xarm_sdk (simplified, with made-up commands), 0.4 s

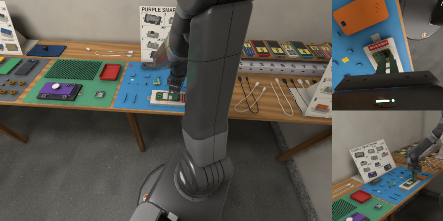R 341 234 43, 0 0 -100, -98 -18 0, 9. Base. Camera -106 37 598, 51 29 -81, 50 -87 0
arm.set_servo_cartesian([341.0, 234.4, 43.5, -179.8, 0.2, -79.6])
arm.set_gripper_position(72)
base.move(0.0, 0.0, 0.0)

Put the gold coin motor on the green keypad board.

arm.set_servo_cartesian([340.6, 234.0, 35.2, -179.8, 0.2, -79.6])
arm.set_gripper_position(70)
